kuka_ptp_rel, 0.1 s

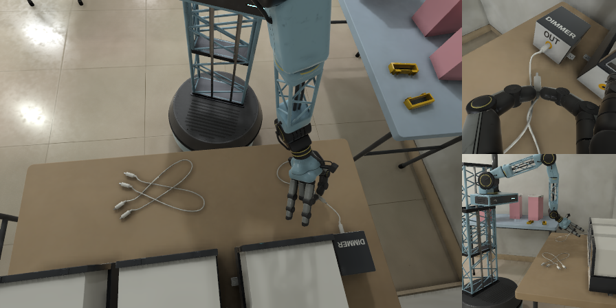R joints -23 64 17 115 -6 -43 59, 596 492 71, 46 58 -67, 84 -52 13, 5, tips 0 -17 159, 30 118 163, 0 11 161, -30 121 160. Torso joints 639. Camera 859 191 883, -38 -2 -92, -22 97 7

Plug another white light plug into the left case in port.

PTP_REL {A1 -0.29, A2 -0.05, A3 -0.33, A4 0.31, A5 3.65, A6 -1.50, A7 0.49}
GRIP(0.0)
